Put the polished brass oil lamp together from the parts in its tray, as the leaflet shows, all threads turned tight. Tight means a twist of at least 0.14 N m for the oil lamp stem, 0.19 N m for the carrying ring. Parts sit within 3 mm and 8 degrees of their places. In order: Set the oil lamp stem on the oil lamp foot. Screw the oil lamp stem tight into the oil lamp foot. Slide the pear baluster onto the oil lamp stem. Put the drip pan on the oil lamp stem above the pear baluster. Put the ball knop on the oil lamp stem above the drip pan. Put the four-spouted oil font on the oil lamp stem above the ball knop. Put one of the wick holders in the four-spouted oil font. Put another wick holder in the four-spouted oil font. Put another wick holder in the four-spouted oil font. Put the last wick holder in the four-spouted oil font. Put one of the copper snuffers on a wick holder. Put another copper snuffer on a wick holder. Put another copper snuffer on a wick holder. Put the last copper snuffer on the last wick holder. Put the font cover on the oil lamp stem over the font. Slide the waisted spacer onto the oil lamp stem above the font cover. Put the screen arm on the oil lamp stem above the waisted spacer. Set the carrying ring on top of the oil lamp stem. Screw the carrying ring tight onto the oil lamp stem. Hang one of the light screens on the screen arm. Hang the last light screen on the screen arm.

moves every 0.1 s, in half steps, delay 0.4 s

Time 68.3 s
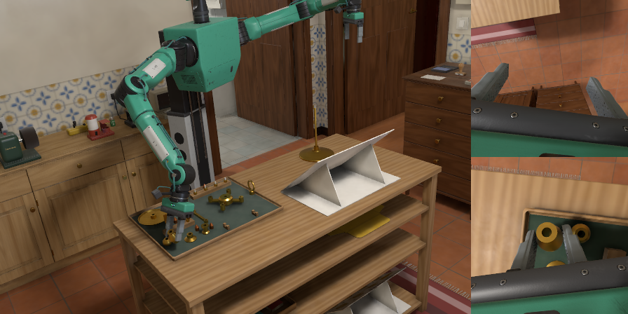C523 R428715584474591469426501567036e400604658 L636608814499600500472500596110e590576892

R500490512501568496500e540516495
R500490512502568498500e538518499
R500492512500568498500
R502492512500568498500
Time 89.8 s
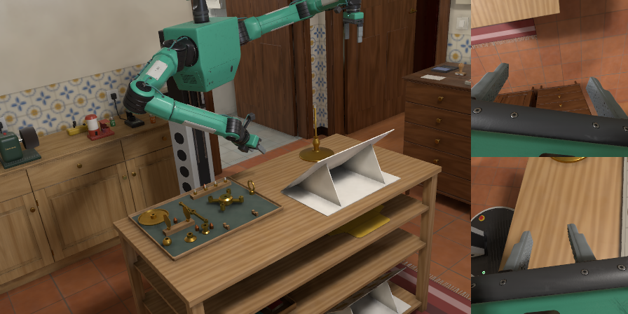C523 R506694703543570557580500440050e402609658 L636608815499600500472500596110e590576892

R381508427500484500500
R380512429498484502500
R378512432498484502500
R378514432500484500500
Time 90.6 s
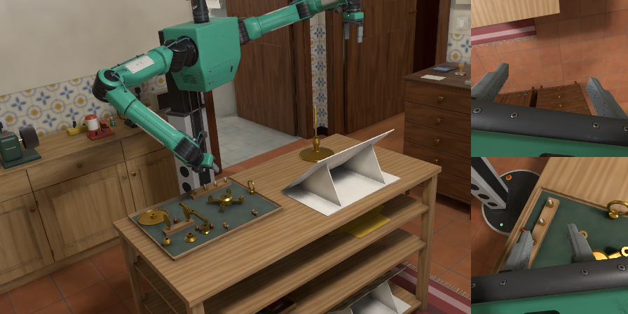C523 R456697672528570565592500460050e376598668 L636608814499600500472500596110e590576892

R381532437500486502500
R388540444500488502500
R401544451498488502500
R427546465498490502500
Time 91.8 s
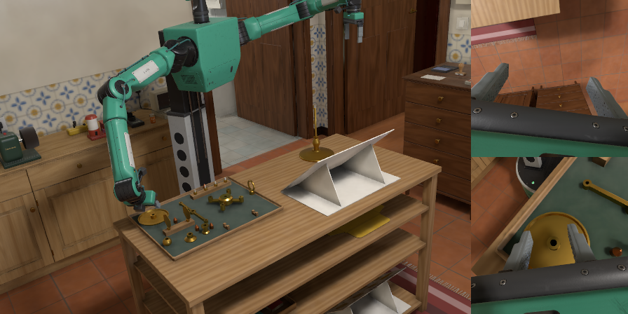C523 R401714642514570570598499482050e382606665 L636608814499600500472500596110e590576892

R504498503
hold
hold
hold
R498516500500498502500
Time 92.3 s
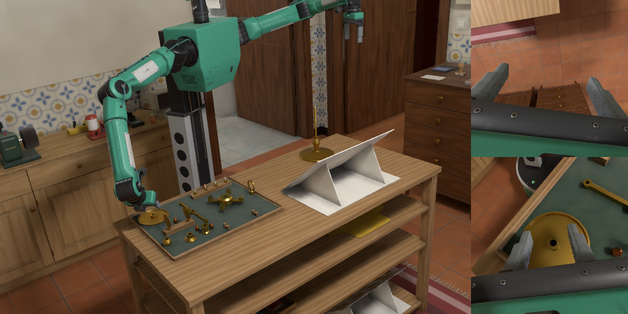C523 R401714642513571570598499482050e382606665 L636608814499600500472500596110e590576892

R496534501
R498542500
R498536500
R498522502498500500500
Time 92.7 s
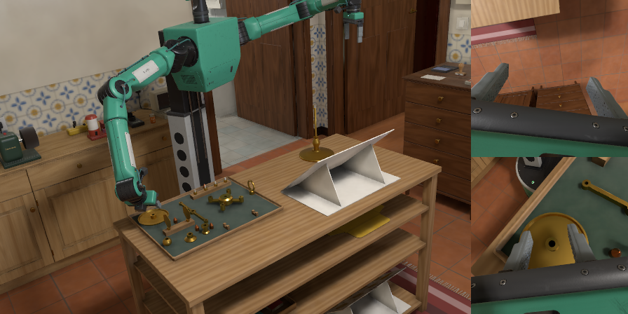C523 R402714642513571570598499482050e382606665 L636608814499600500472500596110e590576892

hold
hold
R500496502
hold
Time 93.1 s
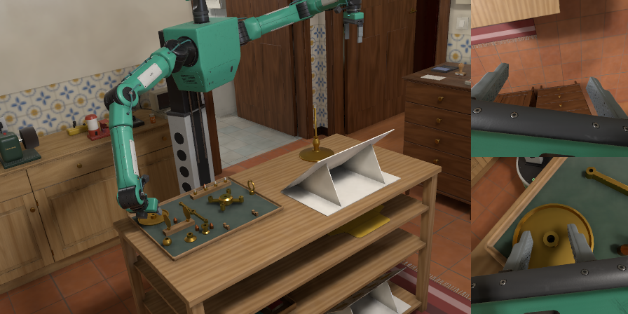C523 R401722642512570570598500483050e388612664 L636608814499600500472500596110e590576892

hold
R500498502500500500460
R498498502500500500460
R498498502500500500460
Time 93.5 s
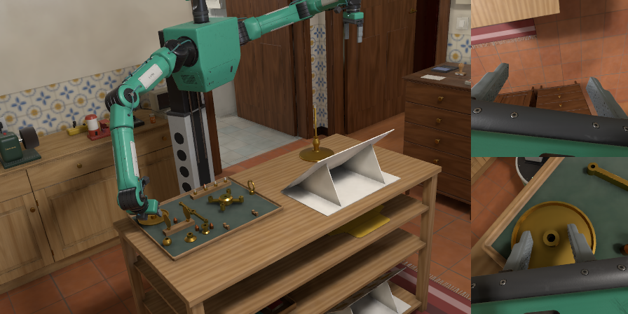C523 R401723642512571570598500483050e388613664 L636608814499600500472500596110e590576892

R498498502500500500478
R500498502
hold
R500484502
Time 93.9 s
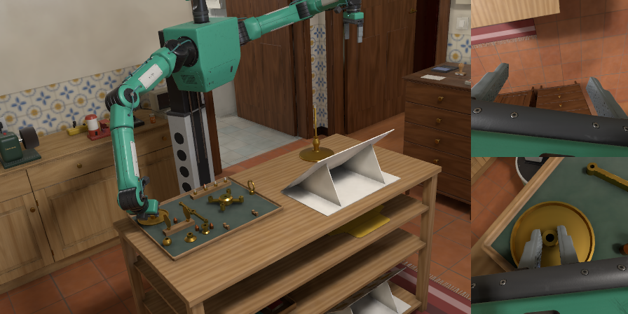C523 R401723642512571570598500483022e388613664 L636608814499600500472500596110e590576892

R503460504
R512432511
R529406524
R552398539
R571404551
R587414559
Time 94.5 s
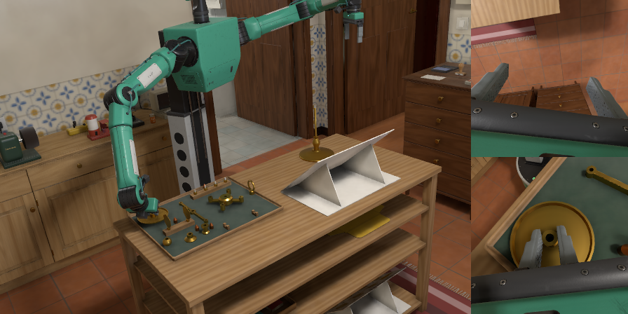C523 R401720642512571570598501483021e386610664 L636608814499600500472500596110e590577892

R595424564
R600432567
R600440569
R602444571
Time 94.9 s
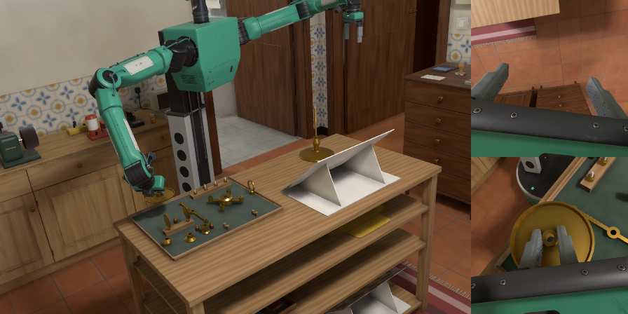C523 R412700649512571569599501483021e372597670 L636608815499600500472500596110e590576892

R604448571
R607450573
R609454572
R607458573
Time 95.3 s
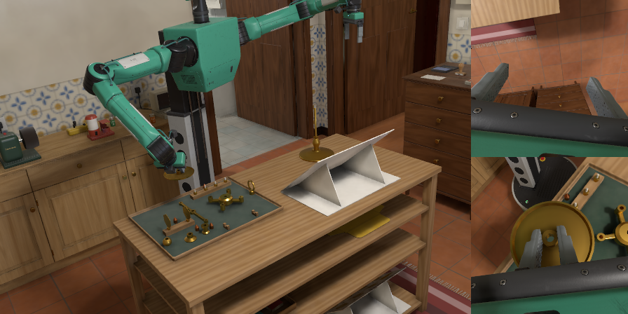C523 R432686662511571569599501483021e368593674 L636608814499600500472500596110e590576892

R609458574
R609460574e564522463
R609462574e574520462
R609464574e584516461
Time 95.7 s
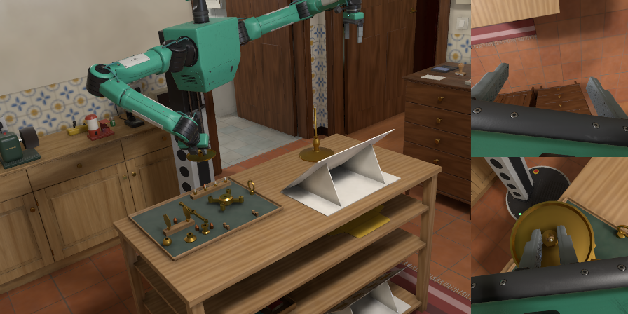C523 R455676677512571569599501483021e371595671 L636608814499600500472500596110e590576892

R607466573
R609466572
R609468574
R609470574
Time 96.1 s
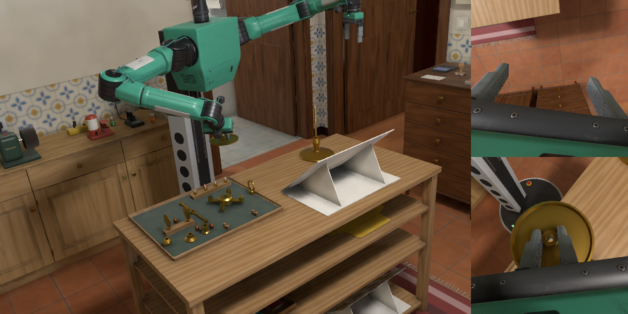C523 R478668692512571569599501483021e384599664 L636608814499600500472500596110e590576892

R611472574
R609474574
R611474574e633504498
R611478574e632502507
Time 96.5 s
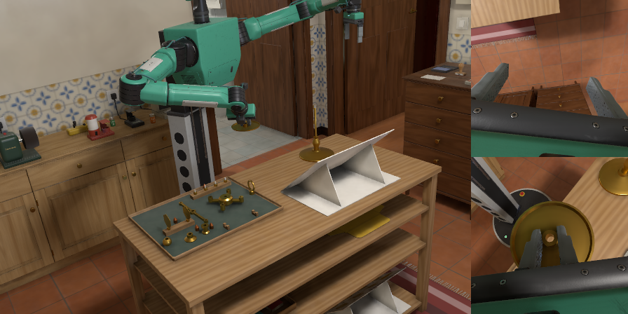C523 R501662707512571569599501483021e404602657 L636608814499600500472500596110e590577892

R611480574e633502516
R609484572e630502525
R604490569e619502530
R587498559e601506533
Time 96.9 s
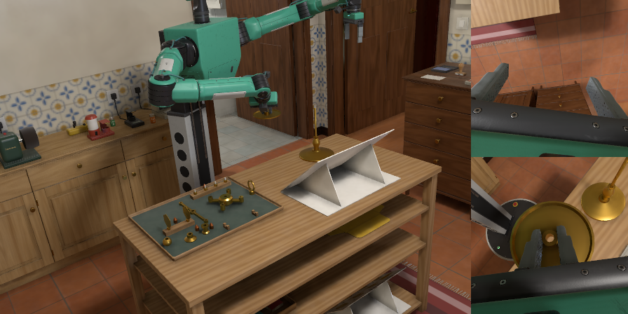C523 R525657722512571569599501483021e431605655 L636608814499600500472500596110e590576892

R562504542e572510529
R535506524e543506518
R513502508e519506510
Re506504503
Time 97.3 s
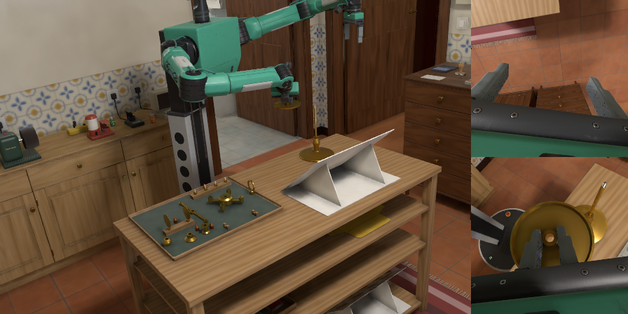C523 R548654738512571569599501483021e458605659 L636609815499600500472500596110e590576893

hold
hold
hold
hold
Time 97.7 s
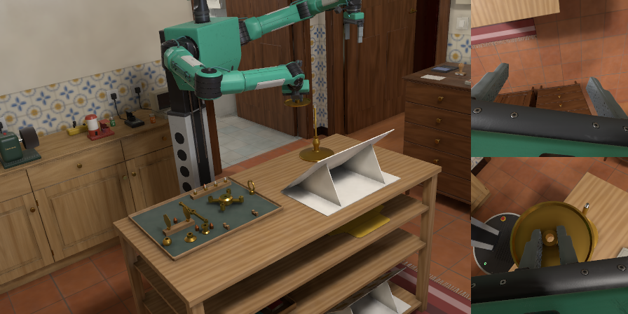C523 R557655744512571569598500483021e468606663 L636609815499600500472500596110e590576893

R494498499
hold
R494498499
hold
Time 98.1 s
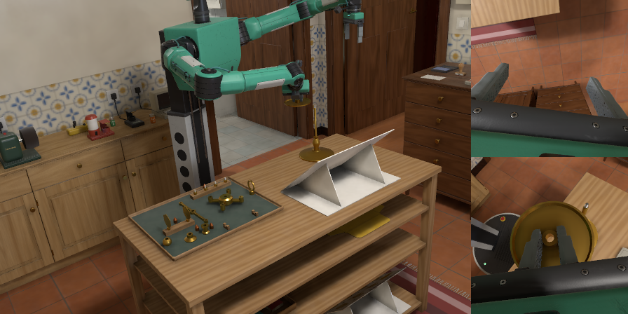C523 R557655744512571569598500483021e468606663 L636609815499600500472500596110e590576893

hold
R516498512
R537498523
R549498532
R551500534
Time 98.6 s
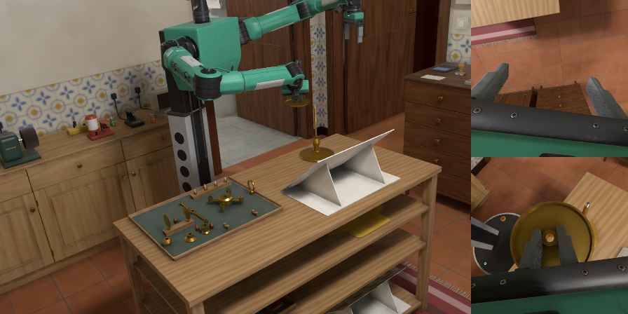C523 R557655744512571569598500483021e467606663 L636609815499600500472500596110e590576893

R547502532
R542504529
R537508523
R533512520
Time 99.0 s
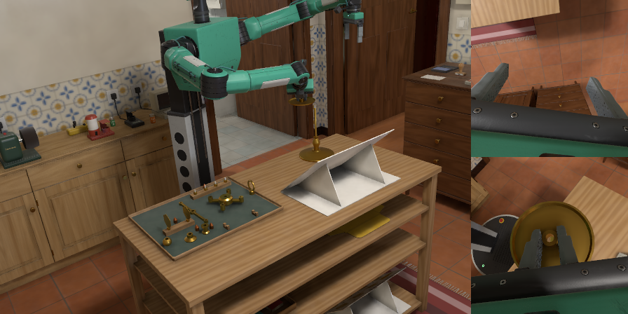C523 R564655748512571569599500483021e474606667 L636609815499600500472500596110e590576893

R524516517
R516520512
R505522505e514510512
R500522500
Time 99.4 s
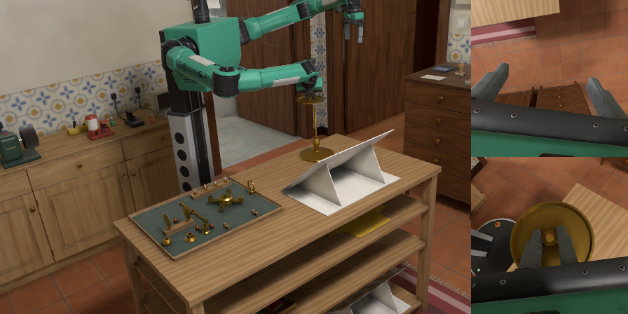C523 R574657754512571569598500483021e484608673 L636609815499600500472500596110e590576893

R498522498
R496524499500502500500
R496528501
R496536501
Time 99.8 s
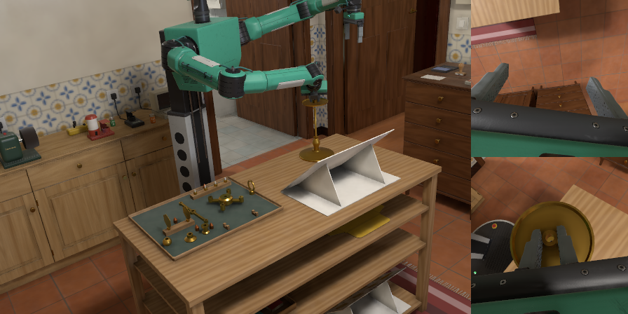C523 R578662757512571569598500483021e488610677 L636609815499600500472500596110e590576893

R496550501
R498564498
R498572498
R498574498
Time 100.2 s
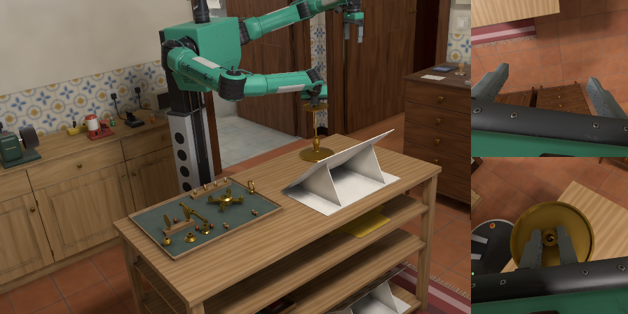C523 R578668757513571569598500482021e488613677 L636609815499600500472500596110e590576893

R498574498
R498570500
R498562500e507532521
R498552498
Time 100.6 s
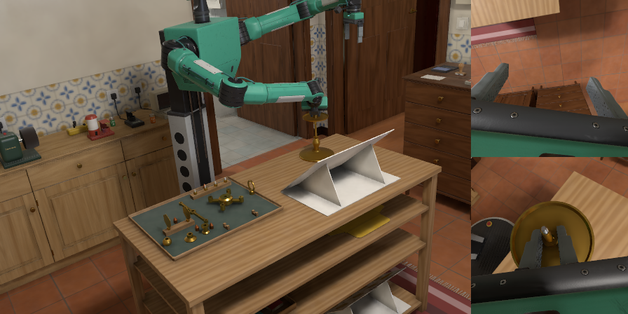C523 R578681757512571569598501482021e488621680 L636609815499600500472500596110e590576893

R498534498
R498520500
hold
hold
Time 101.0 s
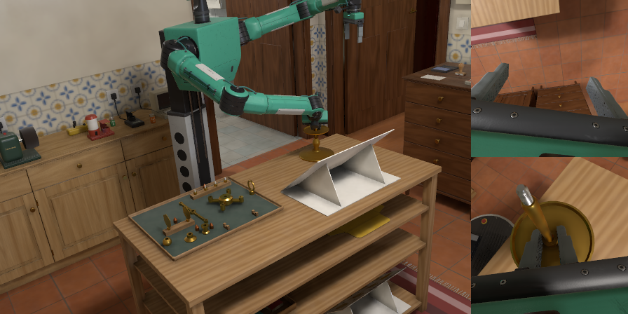C523 R578696757512571569598500482021e489629684 L636609815499600500472500596110e590576893

hold
R498500500500500500524
hold
R498500500
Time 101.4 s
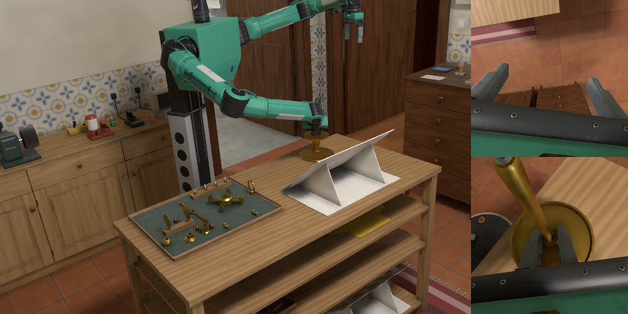C523 R578701757513571569598500482021e489632685 L636608815499600500472500596110e590576893

R498498498
R496494497
R495480491
R494462485
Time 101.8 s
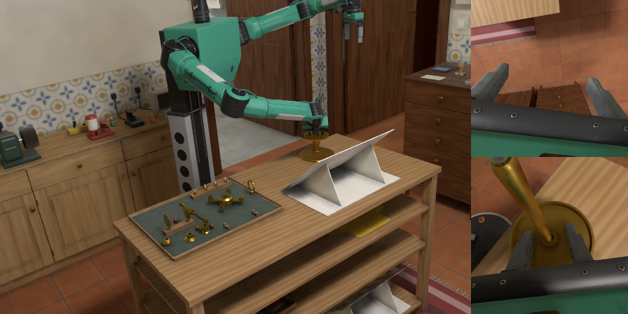C523 R578702757512571569598500482045e489632685 L636609815499600500472500596110e590576893

R484452474
R471450462
R445456439
R422462418500502500500
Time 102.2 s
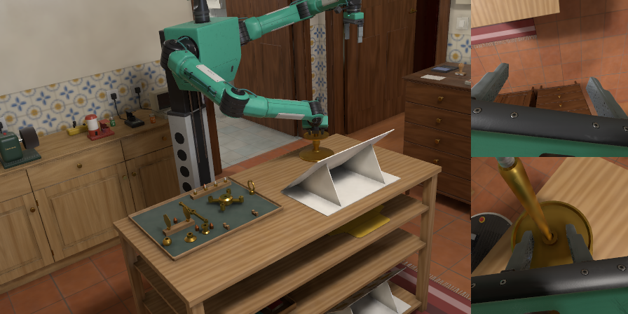C523 R578699756513571569598500482045e489631684 L636609815499600500472500596110e590576893

R409472405498510500500e400470431
R404478404498516500500e391468436
R404484402498520502500e379470443
R404488402496522503500
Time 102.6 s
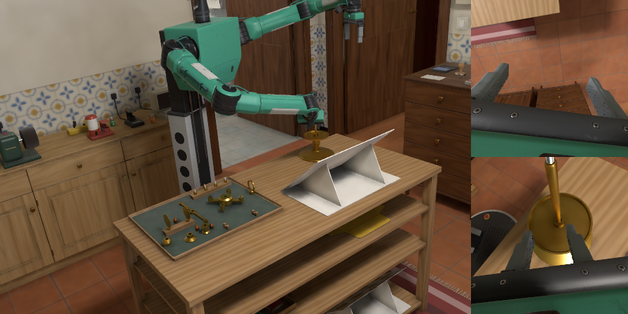C523 R570690745513571569598500481045e481626676 L636609815499600500472500596110e590576893

R404492402496524503500
R404494402496524503500
R402498398496526503500
R402498400496526503500e380468492
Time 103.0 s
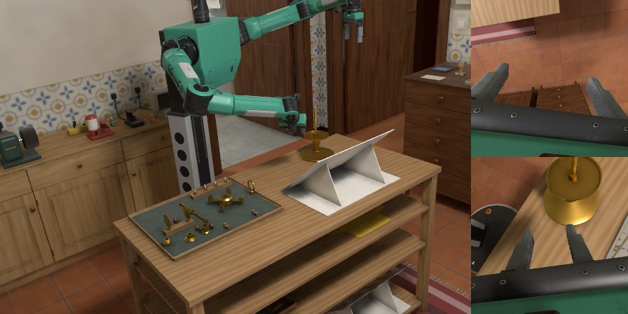C523 R550686724521573565595500469045e457619662 L636609815499600500472500596110e590576893

R404500402494526503500
R404500402494528503500
R402502400497530504500
R402504400497530504500
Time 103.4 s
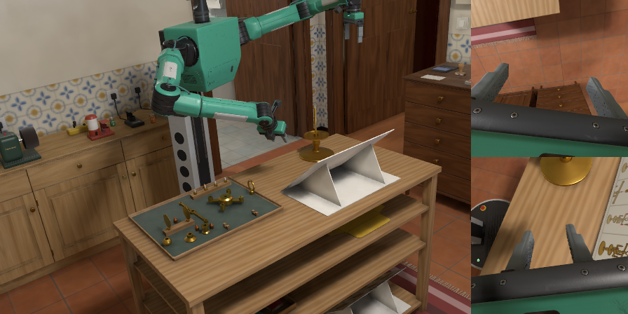C523 R530685703532575558587500451045e429613656 L636608815499600500472500596110e590576893

R404506402497528504500
R404506402497528504500
R402508400497530504500
R402510400495530505500
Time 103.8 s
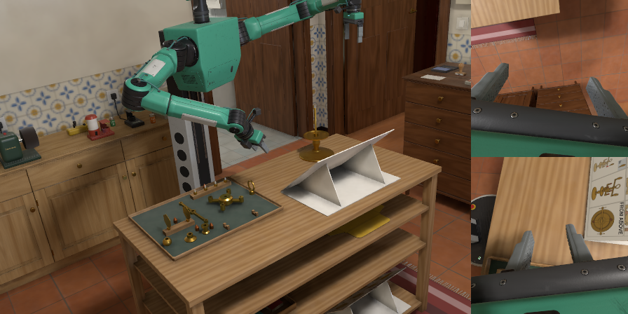C523 R509685681541578547575500434045e403607658 L636608815499600500472500596110e590576892

R402512400495530505500
R402512402497528504500
R400514400499528506500
R402514402499528506500
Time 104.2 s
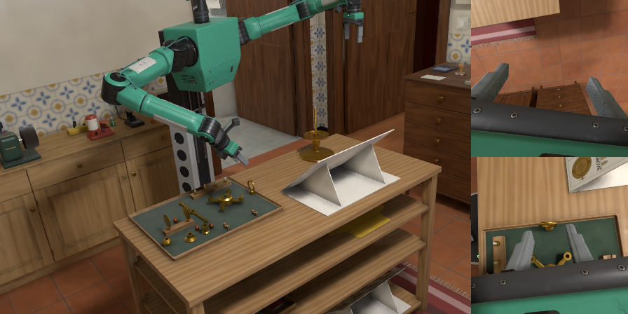C523 R489687660548580536559500419045e384601664 L636608814499600500472500596110e590576892

R402518402497528504500
R402522402497526504500
R402524404497526506500
R403528406499524506500
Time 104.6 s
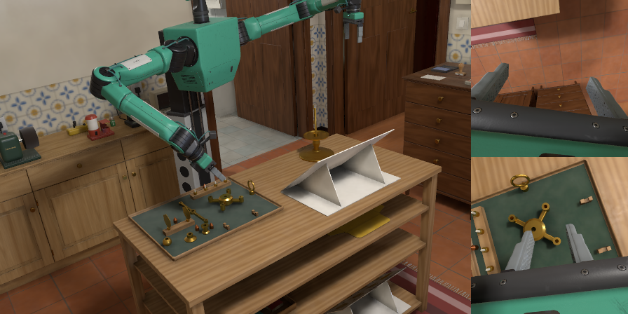C523 R468690638551583524541501409045e374596669 L636608814499600500472500596110e590576892

R403534406499524504500
R405542408499522504500
R414550415499516504500
R426558427498508502500e562544469
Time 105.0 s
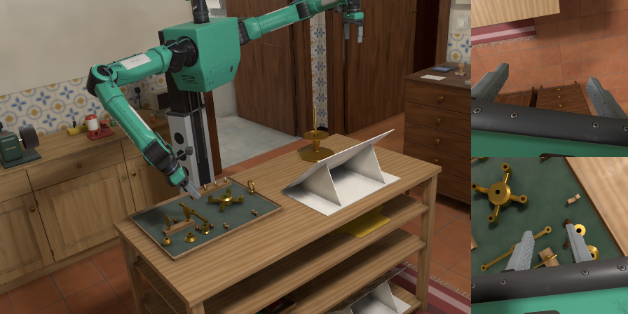C523 R447695617551585512522501403045e371595671 L636608814499600500472500596110e590577892

R449556454498504502500
R476544475
R489530495
hold
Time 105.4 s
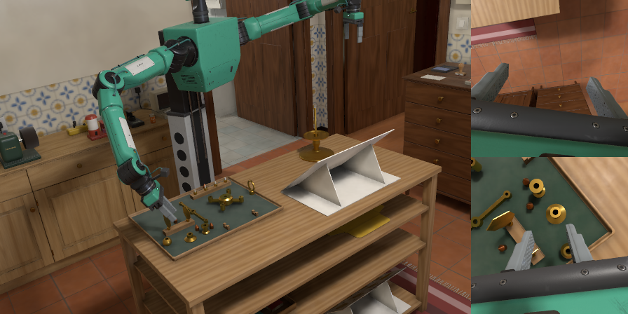C523 R427705598550586506509501400045e377600668 L636608814499600500472500596110e590576892

hold
hold
hold
hold
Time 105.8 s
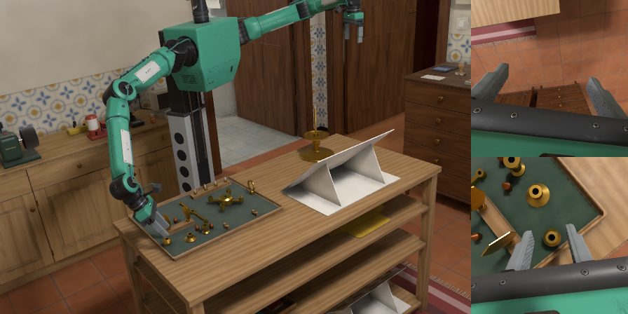C523 R422713593550587505508501400045e386608664 L636608814499600500472500596110e590576892

R503498504
hold
R503496504
hold
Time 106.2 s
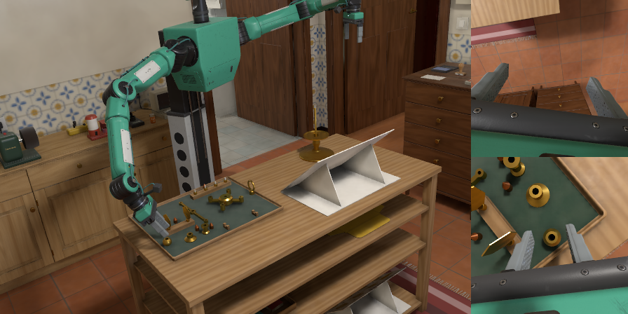C523 R422713593550587504508500400045e386608664 L636608814499600500472500596110e590576892

hold
hold
R498518502
R498540502498500498500
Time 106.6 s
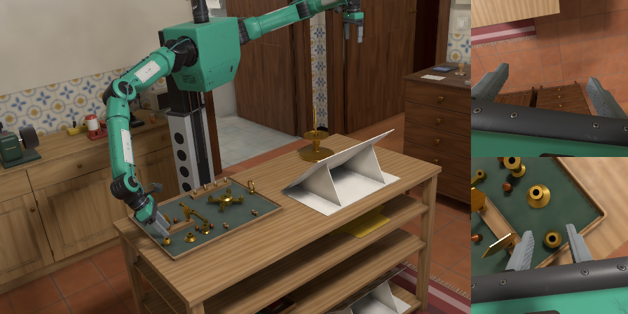C523 R423713593550587504508500400045e386608664 L636608814499600500472500596110e590576892

R500548502
R500540502
R500524502
hold
hold
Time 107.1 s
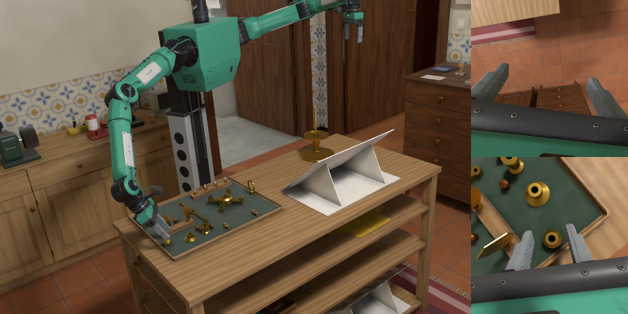C523 R423718593550586504508500400045e389611663 L636608814499600500472500596110e590576892

hold
hold
hold
R500496502500500500460
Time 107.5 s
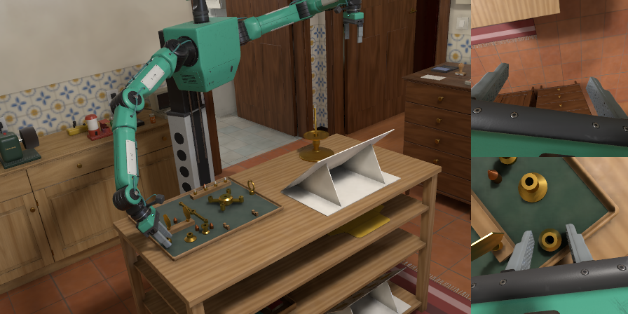C523 R423724593550586504508500400045e392616663 L636608814499600500472500596110e590576892

R500496502500500500460
R499496504500500500460
R499498504500500500490
R500484502500500500490
R501460504500500500490
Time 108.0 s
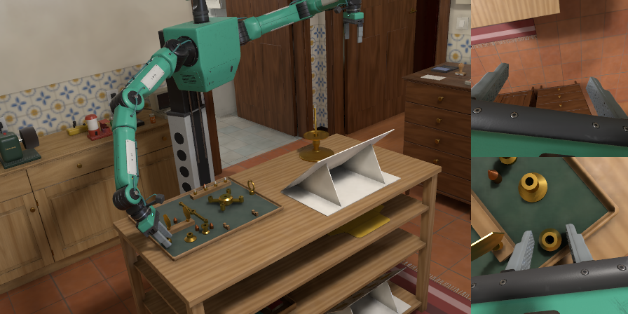C523 R423724593550586504508500400042e392616663 L636608814499600500472500596110e590576892

R508428511
R520400528
R536388546
R553392562
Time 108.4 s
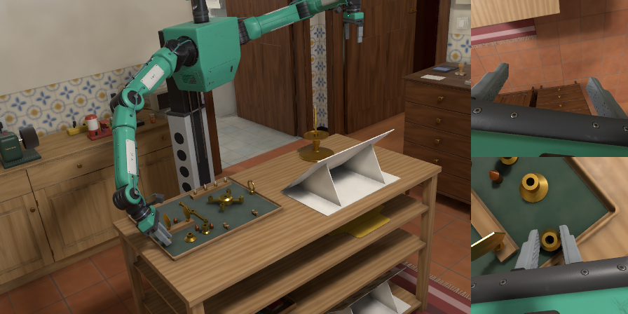C523 R423723593550586504508500400028e391615663 L636608814499600500472500596110e590576892

R566406574
R574418583
R581428590
R583438594
